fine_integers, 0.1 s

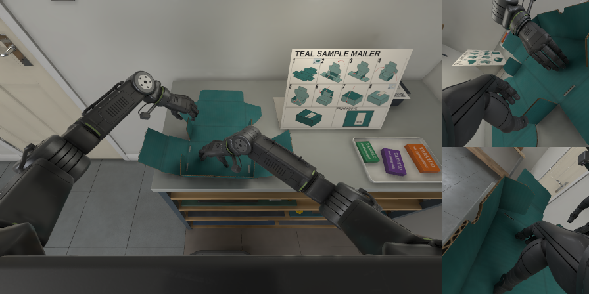R 462 24 12, 2 3 -100, 30 95 4, 81, tips 12 -11 103, 17 86 105, 4 92 106, -10 90 102, -23 86 87. L 600 125 100, 22 -8 -97, 5 100 -7, 31, tips 13 -18 104, 18 -61 106, 3 -61 105, -11 -62 102, -23 -64 92. Base. Head 0 57. Camera 121 -2 647, 54 0 -84, 0 -100 0
46150,2402,1250,4775,30884,559,8060,1218,-1089,10308,1741,8582,10527,446,9231,10565,-1048,8995,10190,-2346,8618,8669,59975,12527,10006,662,29180,-1121,3124,1265,-1750,10403,1762,-6134,10552,344,-6134,10488,-1065,-6228,10249,-2330,-6388,9174,0,0,0,-14,10002

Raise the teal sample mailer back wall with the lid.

45928,2386,130,4655,31080,65,8055,1319,-1003,10311,1755,8983,10362,786,9588,10561,-1036,8939,10189,-2386,8812,8530,60141,12616,9331,661,29188,-1137,2677,1265,-2050,10453,1762,-5834,10552,344,-6038,10537,-1065,-5928,10249,-2330,-6088,9174,-2,-2,0,-4,9999
